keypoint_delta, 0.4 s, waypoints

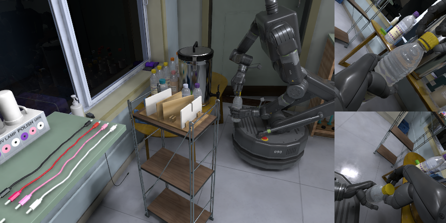R 442 732 1446, 0 100 1, -60 1 -80, 31, tips 15 25 124, 24 71 125, 6 70 125, -10 42 56, -22 41 51. L 415 860 1474, -66 2 75, 75 3 66, 27, tips 16 -22 124, 24 -74 128, 5 -54 117, -13 -54 118, -28 -91 108. Base. Camera 1278, -3 51 86, 100 6 0

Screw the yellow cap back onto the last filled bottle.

R499500502455500510548500486t500498500i500500500m500501500r500498506l501498505 L500499500488501490511501510t501491499i500503500m499504498r501505498l500499500 B500500500
